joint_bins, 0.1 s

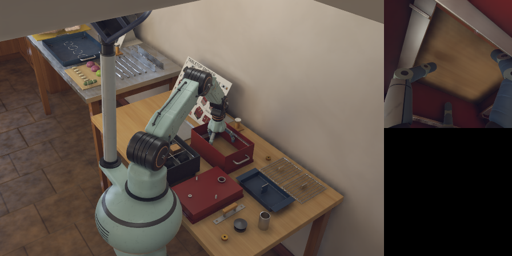R joints -26 62 72 -3 42 118, 541 273 49, 0 0 -100, 0 -100 0, 128, tips 0 -34 146, 78 46 139, -79 47 138. Torso joints 311. Base. Camera -533 -972 1301, 48 66 -58, 81 -58 2

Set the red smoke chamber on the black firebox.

128 128 128 128 128 128 255 128 130 127 132 128 126 125 128 127 128 128 128 128
